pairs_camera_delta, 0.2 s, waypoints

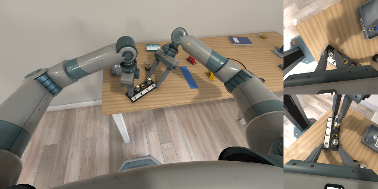R 68 -80 696, -43 75 50, -62 -65 45, 70. L -56 -16 646, 0 57 82, 14 -81 57, 27. Camera 552, 0 -57 -82

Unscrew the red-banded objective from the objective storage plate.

R: position x=+0 y=+3 z=+3 rotation rx=+0.0 ry=+0.0 rz=-0.2 grip=-10 | L: position x=+0 y=+0 z=+0 rotation rx=-0.1 ry=+15.7 rz=+22.6
